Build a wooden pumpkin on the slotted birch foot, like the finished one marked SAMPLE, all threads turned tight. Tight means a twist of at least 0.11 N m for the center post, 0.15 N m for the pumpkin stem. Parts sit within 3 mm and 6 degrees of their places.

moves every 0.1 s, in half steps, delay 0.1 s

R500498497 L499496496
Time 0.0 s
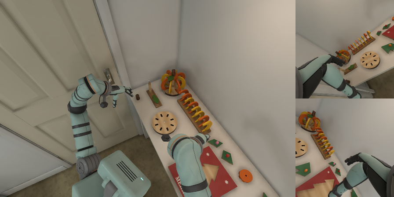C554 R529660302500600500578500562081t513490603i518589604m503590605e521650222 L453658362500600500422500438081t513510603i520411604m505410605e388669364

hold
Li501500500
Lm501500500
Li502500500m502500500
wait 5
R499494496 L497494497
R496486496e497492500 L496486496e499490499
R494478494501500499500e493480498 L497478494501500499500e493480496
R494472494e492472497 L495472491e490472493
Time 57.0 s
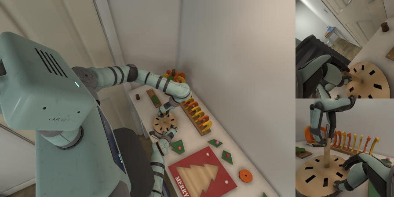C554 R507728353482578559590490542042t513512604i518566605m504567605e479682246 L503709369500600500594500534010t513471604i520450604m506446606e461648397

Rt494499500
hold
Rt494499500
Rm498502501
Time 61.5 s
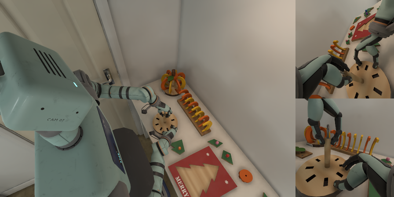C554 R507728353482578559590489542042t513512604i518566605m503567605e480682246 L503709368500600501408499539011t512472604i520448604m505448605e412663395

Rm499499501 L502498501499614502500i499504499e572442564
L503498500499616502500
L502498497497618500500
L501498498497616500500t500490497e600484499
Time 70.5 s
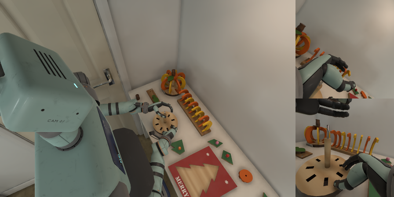C554 R507728353482578560590489541042t513512605i518566605m504567606e479682246 L507690359569502428428500431040t513487604i520434605m505434605e391675361

Rm499500500
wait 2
L503498500
hold
L503498500
hold
Rt493496499m499500500
Lt501500500i500498501
Lt518492500i501486500m500492501
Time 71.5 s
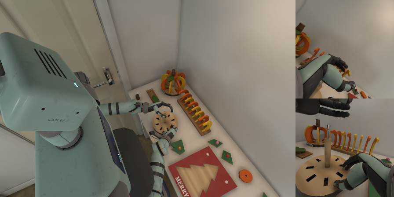C554 R507728353482578560590489542042t513512604i518566605m503567605e480682246 L507690359569502428428500431040t513487604i520434605m505434605e391675361

Lt538472492i501468494m500478502
Rt493497500 Lt543454477i501459484m499452492
Lt525443465i501462479m498449482
Lt497449464i501476483m498463480
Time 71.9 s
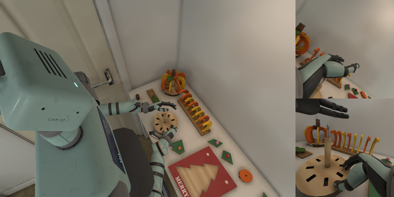C554 R507728353482578560590489542042t513512604i518566605m503567605e479682246 L507690359569502428428500431042t562445585i522392593m505390601e391675361

Lt487468478m499483486
Lt490487491i500497497
Li499510507m500504503
Lt501502501i498530512m500523512
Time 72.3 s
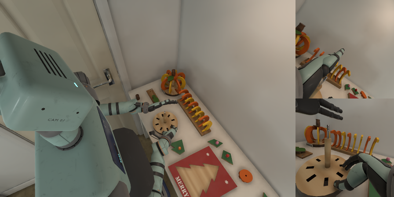C554 R507728353482578560590489542042t513512604i518566605m503567605e480682246 L507690359569502428428500431023t550415563i522384586m504374588e391675361

Lt501503503i497541507m500543511
Lt503504503i498538497m500545501
Lt503503502i499521494m500530496
hold
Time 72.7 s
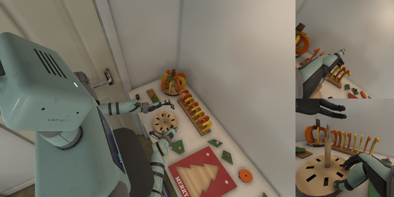C554 R507728353482578560590489542042t513512604i518566605m503567605e480682246 L507690359569502428428500431000t553418566i519429590m504423596e391675361

Li500503498m500506497
Rm500500501
Rt494497500 L503508500i500506495m500507494
L503536500i500506496m500507495
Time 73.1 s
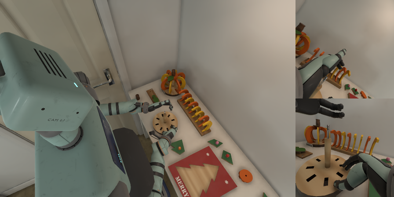C554 R507728353482578560590489541042t513512604i518566605m504567605e480682246 L507691359569502428428500431000t554419567i519433587m504430592e391675361

L501562498t499500500i500506496m500506496
L501578498t498499500i500505497m500506497
L503580500500500500500t497499500i500505497m500506497
Rm499500500 L502566497t496498499i500505497m500506497
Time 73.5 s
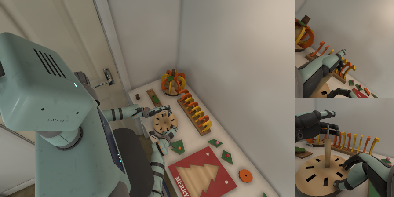C554 R507728353482578560590489541042t513512604i518566605m504567606e479682246 L507707359569501428428500431000t552419567i519441582m504439587e399680351

L504542495t502501500i500503500m500503500e522506492
L502518497
L501504498
Lt503502501
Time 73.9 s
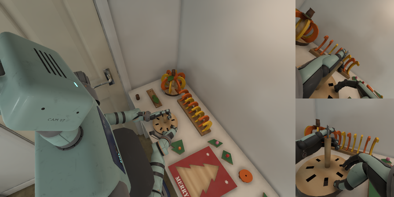C554 R507728353482578559590490542042t513512604i518566605m503567605e480682246 L507713359569501427427500431000t553419566i519443582m504441587e402680350

Rt493498500 Lt501501501i499507493m500508492
Li499507492m500508491
Li500507492m500508491
Li500505491m500506491
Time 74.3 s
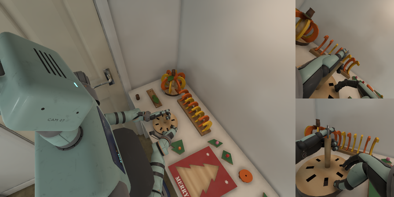C554 R507728353481578559590490542042t513512605i518566605m503567605e480682246 L507713359569501427427500431000t554419566i519450575m504449578e402680350

Li501500500m500506490
Li500498502m500505490
L501498498i499500499m500500499
Li499501498m500501499
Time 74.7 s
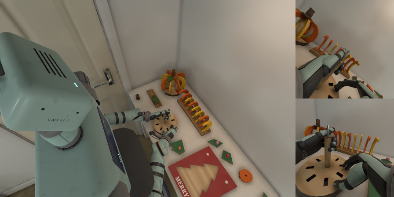C554 R507728353481578559590490542042t513512605i518566605m503567605e480682246 L508713359569501427427500431000t554419566i519451574m504455570e402680350

Rt494497499 Li500502497m500501497
Li500502496
Li500503495m500502495
Li500503495m500501495
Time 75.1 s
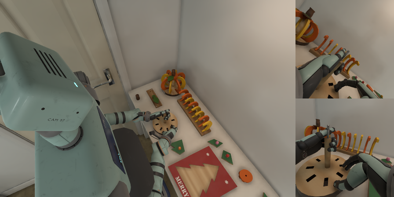C554 R507728353482578559590489542042t513511604i518566605m503566605e480682246 L508713359569501427427500431000t554419566i519454571m504457568e402680350

Rt494498500 L500498500502502501500i500502495m500501495
L500498500502506501500i500502496m500501495
L500498500502512501500i500502495m500501495
Rt494499500 L500500500502518501500m500501495e511500529
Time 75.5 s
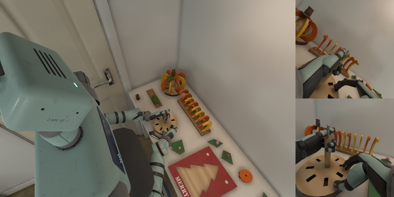C554 R507728353482578560590489542042t513512604i518566605m503566605e480682246 L507712358565501424424500435000t554418565i519457567m504459563e402680352

Rm500501501 L503500500502524501500i500502495m500501495
L504498498502530501500m500500495
L505498497500534500500i500501495m500500495
L505500497502534501500i500501495m500500495e534496544
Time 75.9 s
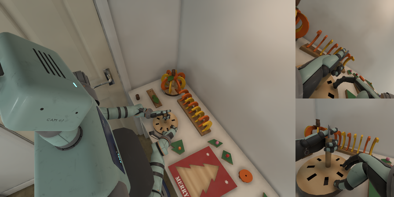C554 R507728353482578560590489541041t514513604i518566605m504567605e479682246 L507712358548501412412500452000t554419565i519459564m504460559e407679362

L502500494502532501500
Rt493497500 L498498493502534501500i500501495m500500495e535496530
L495498493502534501500
Rm499500500 L494500495502534501500i500501495e537494527
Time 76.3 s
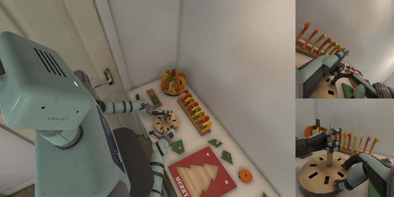C554 R507728353482578560590489541041t514513605i518566605m504567605e479682246 L505712357525501403403500475000t554419565i518461561m504462556e414678369

L492500497503534500500m500499496e540494524
Rm499500500 L492500497503530500500i500500495m500499496e537494521
Rt493497499 L492500497502524501500i500500495m500499496e530494513
L494498495502518501500m500499496e523498506
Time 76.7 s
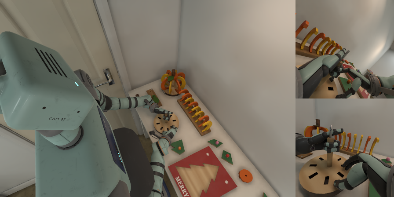C554 R507728353482578560590490542042t514512605i518566605m504567605e479682246 L503713357504501400400500496000t554419566i518463559m504463555e422677374

Rm499500501 L495498496503514500500m500499496e516498502
Rt493497500 Li501500495m500499496
Lm500499496
Lm500499496
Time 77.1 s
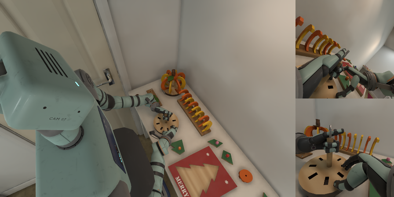C554 R507728353482578560590489542042t513512604i518566605m504566605e479682246 L502713357498501400400500502000t554419566i519464558m504463553e425677374

Rt493498500 Li500500495m500499496
L500498497500500500500m500499496
Lm500499496
Lm500499496
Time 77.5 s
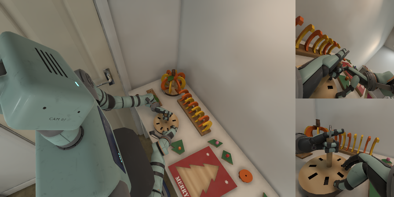C554 R507728353482578560590489542042t513512605i518566605m504566605e480682246 L503713357498501400400500502000t554419566i519465556m504464552e425677374

Li500500495m500499496
Rm498501500 Li500500496
Li500498508m500499510
Li500485522m500486531
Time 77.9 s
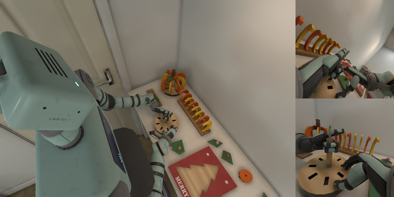C554 R507728353482578560590489542042t513512605i518566605m503567605e480682246 L503713357497501400400500503000t555419566i519465557m504465553e425677374

Rm499501501 Li501471530m500470539
Li501468524m500466530
Li501479511m500479512
Lm500488503
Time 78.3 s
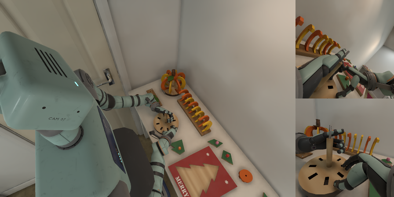C554 R507728353482578560590489542042t513512605i518566605m503567605e480682246 L502713358497501400400500503000t554419566i519435588m504435592e425677374

hold
L498498499t500501501
Rt493497499 L496498505
L495498509501496498500t501502502
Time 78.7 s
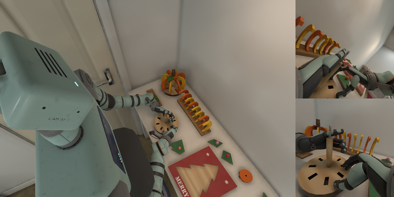C554 R507728353482578560590489542042t513512605i518566605m503567605e479682246 L502713358497501400400500503000t553419567i519433588m504430593e425677375

L501498506500484500500
L507498498500470500500t501500500
L508498493500466500500t500499499
L507498495500466500500
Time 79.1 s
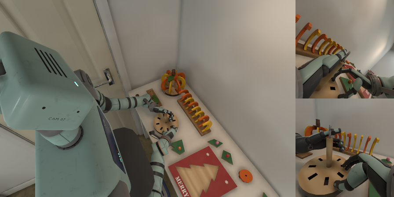C554 R507728353482578560590489541042t513512604i518566605m503567605e479682246 L503713359515502401401500485000t555420568i519433588m504430593e418679369

L508498496500466500500
Rt494498500 L510498497500466500500
L510498497500466500500
L508498496500466500500
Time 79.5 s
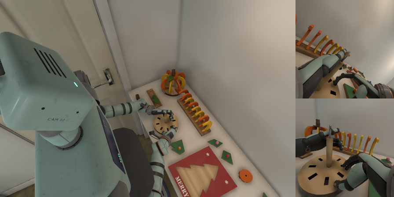C554 R507728353482578560590489541042t513512604i518566605m503567605e479682246 L506713359540502409409500460000t554420567i519433588m504430593e410681358

L508498499500466500500
L508498499500466500500
L508498499498466499500
L508498499498470499500i500508496m500509496e492500448
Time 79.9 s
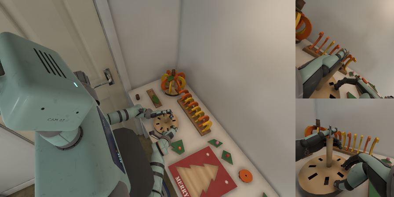C554 R507728353482578560590489541042t513512604i518566605m503567605e479682246 L508713359563502422422500437000t554420567i519433588m504430593e407682345

L508498496500482500500i500505496m500506496
L507498495t499499500i500505496m500506496
Lt498499500i500505497m500506497
L502498497t499500500i500506497m500506496
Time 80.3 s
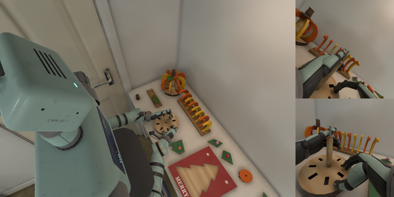C554 R507728353482578560590489541042t513512604i518566605m503567605e479682246 L509713359569502428428500431000t554419567i519440583m504438588e407682341

Lt500501500i499507496m500507496
Li499508492m500509491
Rm499500500 Li500507492m500508491
Rt494498500 Li500506492m500507491
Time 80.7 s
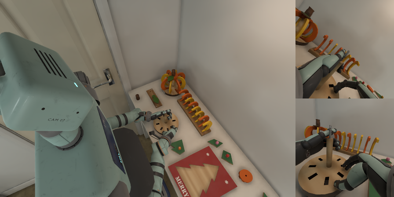C554 R507728353482578560590489542042t513512604i518566605m503567605e479682246 L509713359569501428428500431000t552419566i519449575m504448579e407682341

Li500505492m500506491
Li500500501m500506490
Rm500499500 Lm500506490
Li500501499m500500499
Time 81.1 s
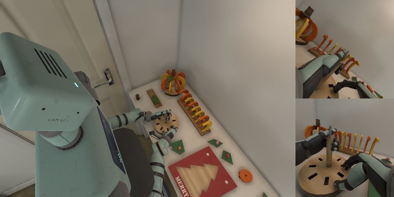C554 R507728353482578560590490542042t513512604i518566605m503567605e480682246 L509713358569501427427500431000t552418566i519452574m504456569e407682341

Li500501498m500501498
Li500502497m500501497
Li500502496
Li500503495m500501495
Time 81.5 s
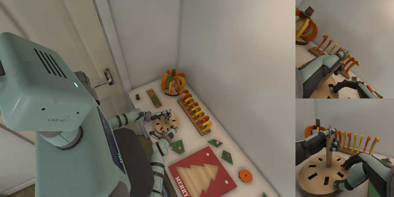C554 R507728353482578559590490542042t513512604i518566605m504567605e480682246 L509713358569501428428500431000t552418566i519453571m504458568e407682341

Li500503495m500501495
L500498500502506501500m500501495
L497498500502512501500i500502495m500501495
L499498502502518501500m500501495
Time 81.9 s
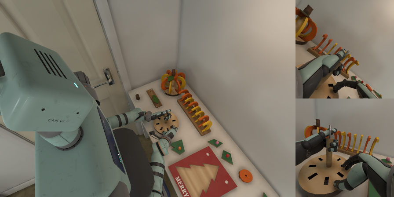C554 R507728353482578560590490542042t513512604i518566605m504567605e480682246 L509713358566501425425500434000t552418565i519456568m504459563e407682343

L500498500503522500500i500502495m500501495
L504498498503528500500m500500495
Rm499499501 L505498497502532501500i500501495m500500495
Rt493497500 L504498495503534502500i500501495m500500495
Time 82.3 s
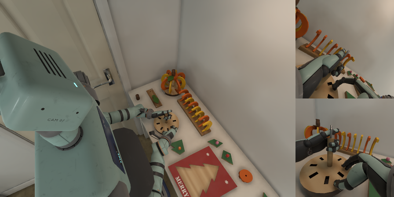C554 R507728353482578560590489541041t514513604i518566605m504566605e479682246 L508713358549500413413500451000t553418565i519459565m504461559e410682354

L501498496503534502500
L498500496502534501500i500501495m500500495
Rt493496500 L495500496502534501500
L494498495503534500500i500501495m500500495
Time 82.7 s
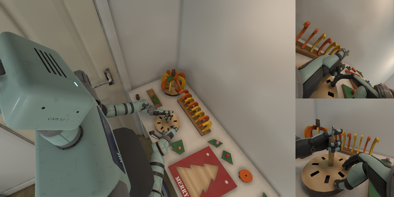C554 R507728353482578560590489541041t514513605i518566605m503566605e479682246 L507713357526501403403500474000t553419565i518461562m504462556e416680365

L492498497503532500500
Rt493496500m499501501 L492498497502530501500i500501495m500499496
L494498498502526501500m500499496
Rt493496500 L494498498502520501500i500500495m500499496
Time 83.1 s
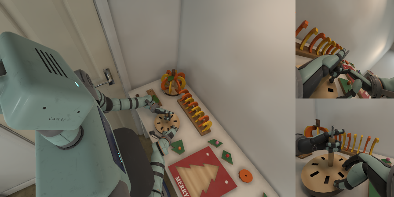C554 R507728353482578560590489541041t514513605i518566605m503565605e479682246 L504713357504501400400500496000t554419565i518463559m504463554e423678373

Rt493496499 L495498496503514500500i500500495m500499496
Rm499502501 Lm500499496
Rt493496499 Li501500495m500499496
Rm499503501 Lm500499496
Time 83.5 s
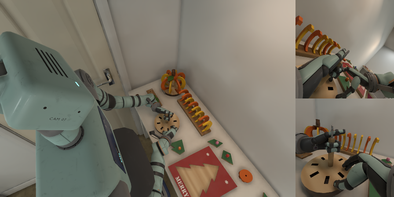C554 R507728353482578560590489541041t513512604i518566605m504565605e479682246 L504713357498501400400500502000t554419566i519464557m504464552e426677374

Lm500499496
L500498497500500500500i500500495m500499496
Rt493496500m499504501 Lm500499496
Lm500499496
Li500500495m500499496
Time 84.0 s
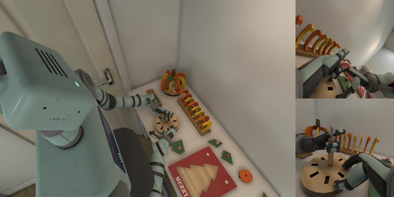C554 R507728353482578560590489542041t513512605i518566605m504566605e479682246 L504713357498500400400500502000t554419566i519465555m504465551e426677375

Lt499500501
Li500499505m500500506
Rt493495499m498504501 L498498496503500500500i500487523m500490527
Lt500500501i501471531m500471540
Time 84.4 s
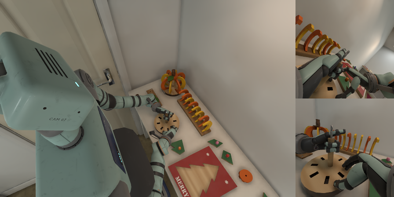C554 R507728353482578560590490542042t513512605i518566605m504566605e480682246 L504713357497500400400500503000t554419566i518466558m504466554e426677375

Li501466526m499467533
Lt501501502i501480511
Li500489503m501486505
Rm499504501 Lt500501502m500493502
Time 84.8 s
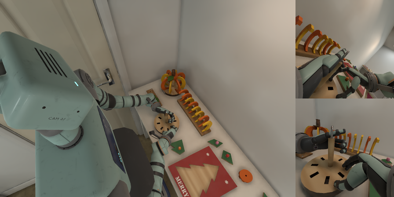C554 R507728353482578560590489542042t513512604i518566605m503566605e479682246 L504712357497501400400500503000t555420566i519435588m504435592e426677375

Lt498500501i500498500
Rt494495500 L501500496t496499501m500498500
hold
L501500498t500501501
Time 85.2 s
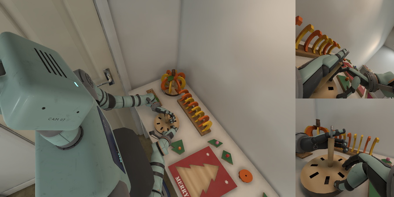C554 R507728353482578560590489542042t513512604i518566605m503567605e480682246 L503713357497501400400500503000t553419567i519433588m504429594e426677375

Rt494496500 Lt500501501
L500498500
L502498501t500501500
L502498501
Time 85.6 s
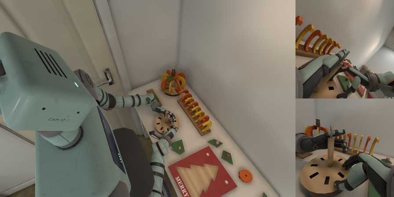C554 R507728353482578559590490542042t513512604i518566605m503567605e480682246 L503713358497501400400500503000t553420568i519433588m504429593e426677375

L502496501t501501500
Rm500503501 L500496503t500500499
Rt495496500 L500494503t501500500e498502493
L502474501e485504490
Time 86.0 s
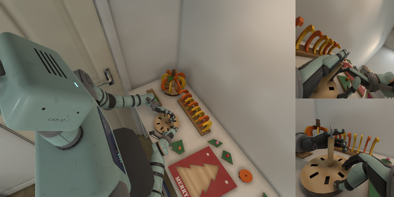C554 R507728353482578559590490542042t513512604i518566605m504567605e480682246 L503712358497501400400500503000t553420567i519433588m504429593e426677375

L501448498e470502497
Rt494497500 L500424500t500499500
L500408500500500500500
L500418500
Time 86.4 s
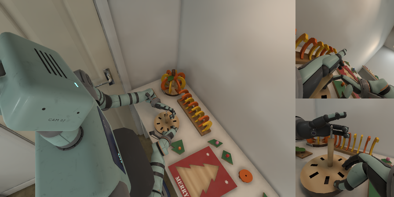C554 R507728353482578559590490542042t513512604i518566605m504567605e480682246 L503697358497502400400500503000t555420568i519433588m504429593e418676376

L500440500
L503466500
Rm499502500 L503488500
hold
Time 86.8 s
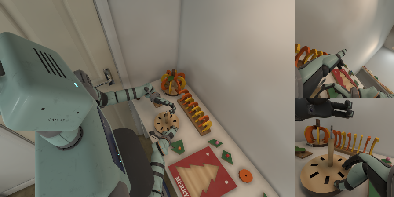C554 R507728353482578559590490542042t513512604i518566605m504568605e480682246 L503689358497502400400500503000t554419567i519433588m504429593e415675378

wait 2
Rm499501501
Lt501502500i500499502
Rm499500501 Lt509515509i500495509m500498502
Lt507541525i500488515m500494506
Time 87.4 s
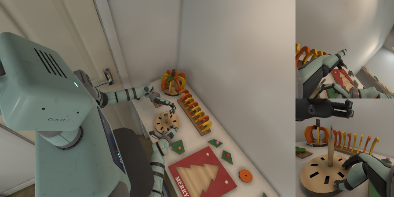C554 R507728353482578559590489542042t513512604i518566605m503567605e480682246 L503689358498502400400500502000t556423569i519431591m504429594e415675378

Lt487565535i501481513m501488509
Lt455572528m501487508
Lt453555513i500495502m501488505
Rt494497500 Lt470531501i500499501m501493503
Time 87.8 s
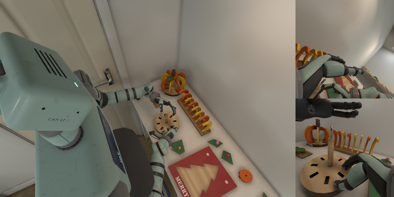C554 R507728353482578560590489542042t513512604i518566605m503567605e479682246 L503689358498502400400500502071t527497606i520412604m505414604e415675378

Lt490515497i500499500
Rm499500500 Lt494506498
hold
hold
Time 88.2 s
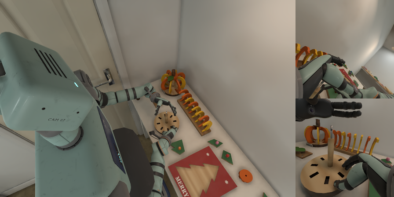C554 R507728353482578560590489542042t513512604i518566605m503567605e480682246 L503689358498502400400500502081t514510603i520411604m506410605e415675378

R502498497 L511500519512484501500t498496501i500504501m500505500
R505486494m499499500 L523504539526468503500t499490502i500506501m500503500
R513472480492490497500t495497500m500499500 L527506547536454506500t500494501m500501500
R522462462487476495500t502501500 L530506549545442510500t500491500i500507500m500505500
